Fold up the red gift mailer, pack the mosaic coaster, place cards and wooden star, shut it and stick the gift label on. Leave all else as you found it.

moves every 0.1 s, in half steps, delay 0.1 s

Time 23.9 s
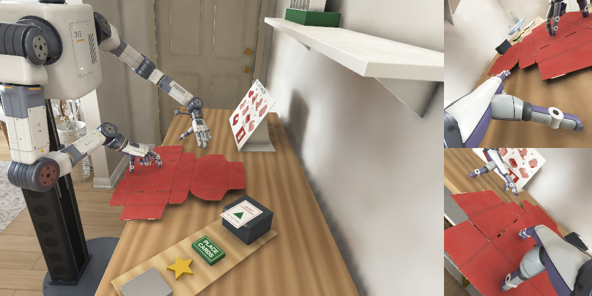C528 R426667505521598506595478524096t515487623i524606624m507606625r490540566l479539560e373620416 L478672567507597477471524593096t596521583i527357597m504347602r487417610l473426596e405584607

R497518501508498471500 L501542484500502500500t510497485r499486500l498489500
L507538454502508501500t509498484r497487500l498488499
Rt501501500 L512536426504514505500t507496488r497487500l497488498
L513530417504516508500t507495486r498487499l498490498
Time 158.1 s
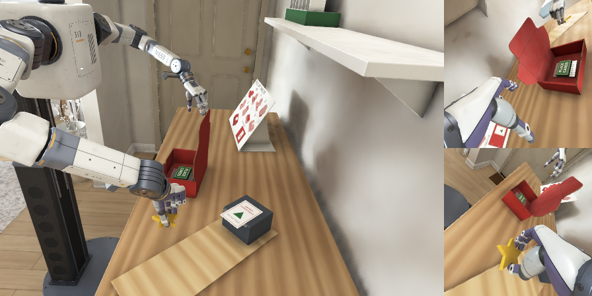C528 R468644408517599497512501599035t515519624i523569625m507569625r490543556l478542551e404549351 L476619555515598490436517575096t515512622i523394624m506393626r490460566l479461560e392551625

R463496593502518501500t501515497e528494509
R472496594502514501500t501517497m499491497e533512515
R481496598502510501500t501513498i500494499m500492498e532530517
R494498605e540550527
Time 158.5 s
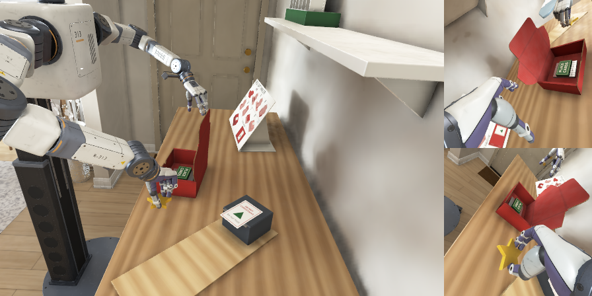C528 R461643426517599495524501597036t516519624i524569626m506569625r490543556l478542551e409547353 L476619555515598490436517575096t515512622i523394624m506393626r490460566l479461560e392551625

R507500614501500498500m500492497e555558540
R518500619501496498500m499492497
R523500618501492498500t500515497
R527500620500490500500t500514497
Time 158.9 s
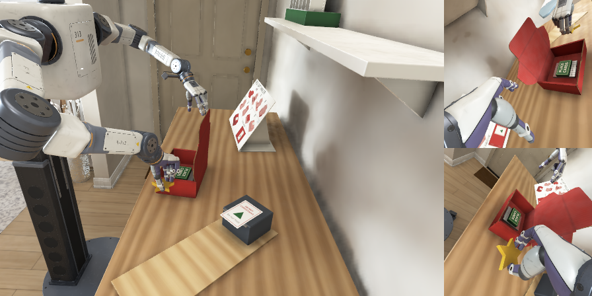C528 R461643447517599496525500597036t516518625i524568626m507569625r490543556l478542551e418557360 L476619555515598490436517575096t515512622i523394624m506393626r490460566l479461560e392551625

R525502619500490500500
R525502619500492500500t501515497m499492497
R523502618500492500500t501517497i499494498m499491497e570532592
R524500616501490498500t501519496i499493498m499490496e565524593
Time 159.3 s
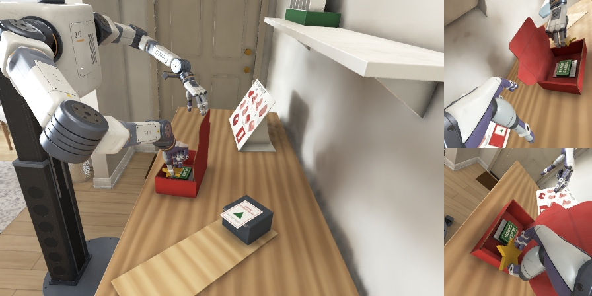C528 R465643471517599497519500598036t515518624i524568626m507569625r490543556l478542551e433566375 L476619555515598490436517575096t515512622i523394624m506393626r490460566l479461560e392551625

R523500611501490498500t501520496i499492498e559518594
R515500573
R506498533
R501498503
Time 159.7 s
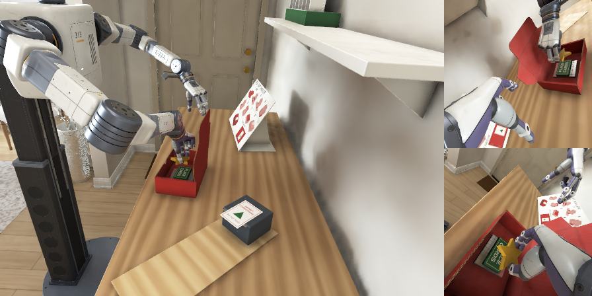C528 R469644492517599498513500599035t515518624i523568625m506569624r490543556l478542551e444570392 L476619555515598490436517575096t515512622i523394624m506393626r490460566l479461560e392551625

Rt500513498i500495499m500492497
hold
hold
R500534500
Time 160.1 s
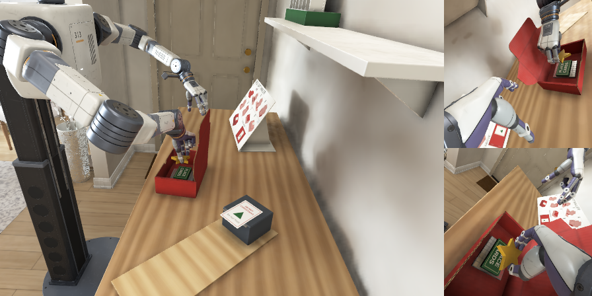C528 R469643492517598498513500599036t515518624i523568625m507569624r490543556l478542551e444570392 L476618555515598490436517575096t515512622i523394624m506393626r490460566l479461560e392551625

R500564500
R497574498
R500556500
R500542500
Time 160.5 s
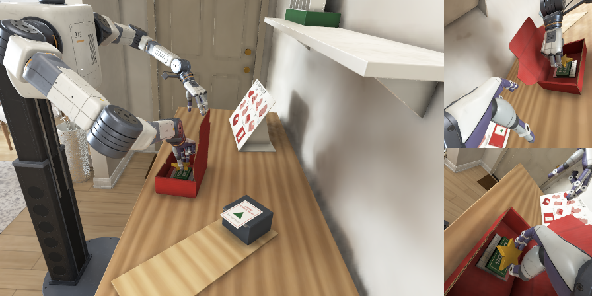C528 R469653492517599498513500599036t515518624i523568625m507569624r490543556l478542551e443575394 L476619555515598490436517575096t515512622i523394624m506393626r490460566l479461560e392551625

R500532500
hold
R500506500
Rt501517497i500495499m499492497
